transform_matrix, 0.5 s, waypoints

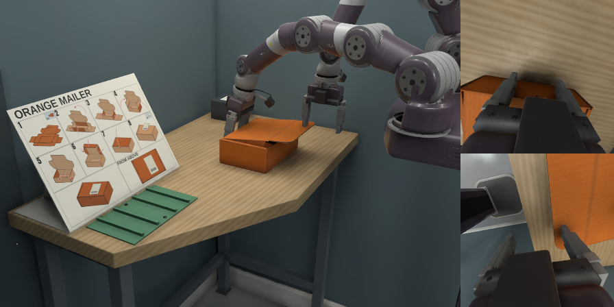R 357 -48 116, 1 0 -100, 100 0 1, 94. L 629 -6 57, 20 0 -98, 0 -100 0, 80. Base. Camera -66 1253 582, 45 -80 -39, -87 -50 1
right matrix: 0.000 1.000 0.011 0.357 1.000 0.000 0.003 -0.048 0.003 0.011 -1.000 0.116; gripper: 0.094
left matrix: 0.980 -0.001 0.198 0.629 -0.001 -1.000 0.004 -0.006 0.198 -0.004 -0.980 0.057; gripper: 0.080
base: 0.000 0.000 0.000

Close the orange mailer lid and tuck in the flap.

right matrix: 0.000 1.000 0.009 0.351 1.000 0.000 0.006 -0.048 0.006 0.009 -1.000 0.052
left matrix: 0.980 -0.001 0.199 0.629 -0.002 -1.000 0.004 -0.006 0.199 -0.004 -0.980 0.057
